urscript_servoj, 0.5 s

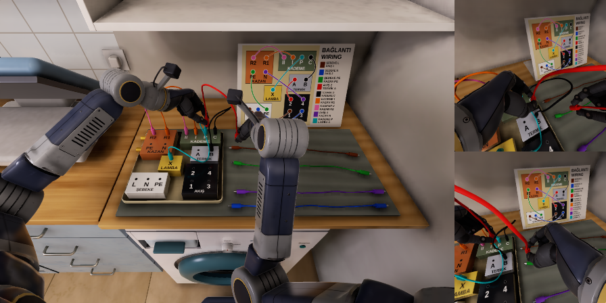R joints -52 39 34 113 -25 -92 43, 522 -30 1061, 31 51 -80, 87 -50 2, 0, tips 9 40 123, 19 58 125, 7 45 63, -10 43 56, -22 42 51. L joints 40 73 -68 87 76 -61 44, 585 68 1068, -9 -59 -80, -99 13 1, 0, tips 15 -37 123, 16 -59 125, 6 -45 63, -10 -43 56, -22 -42 51. Torso joints 594. Base. Head 0 48. Camera 113 1 1453, 67 0 -75, 0 -100 0
servoj([-0.9030, 0.6798, 0.5887, 1.9779, -0.4426, -1.5973, 0.7467]) # right
rq_move(255) # right
set_thumb([0.009, 0.040, 0.123]) # right
set_index([0.019, 0.058, 0.125]) # right
set_middle([0.007, 0.045, 0.063]) # right
set_ring([-0.010, 0.043, 0.056]) # right
set_little([-0.022, 0.042, 0.051]) # right
servoj([0.7029, 1.2699, -1.1813, 1.5116, 1.3324, -1.0611, 0.7723]) # left
rq_move(254) # left
set_thumb([0.015, -0.037, 0.123]) # left
set_index([0.016, -0.059, 0.125]) # left
set_middle([0.006, -0.045, 0.063]) # left
set_ring([-0.010, -0.043, 0.056]) # left
set_little([-0.022, -0.042, 0.051]) # left
set_torso([0.594])
set_base([0.000, 0.000, 0.0000])
set_head([0.0002, 0.8394])

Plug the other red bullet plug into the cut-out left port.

servoj([-1.2453, 0.6047, 0.4280, 1.8036, -0.9245, -1.6098, 1.4076]) # right
set_thumb([0.024, 0.067, 0.110]) # right
set_index([0.022, 0.029, 0.110]) # right
set_ring([-0.011, 0.043, 0.056]) # right
set_little([-0.021, 0.041, 0.051]) # right
servoj([0.8145, 1.1420, -1.2366, 1.5251, 1.3592, -1.0300, 0.5826]) # left
rq_move(255) # left
set_thumb([0.017, -0.048, 0.120]) # left
set_index([0.018, -0.048, 0.122]) # left
set_ring([-0.010, -0.043, 0.055]) # left
set_little([-0.021, -0.041, 0.051]) # left
set_torso([0.596])
